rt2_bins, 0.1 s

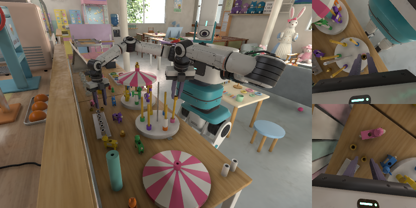R 568 -333 38, 0 0 -100, -97 -23 0, 47. L 291 56 187, -14 -24 -96, -85 52 0, 20. Base. Camera 826 596 549, -53 -70 -48, -81 59 2

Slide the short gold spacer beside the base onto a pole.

0 128 128 126 128 128 128 162 129 129 118 128 128 128 255 128 128 128
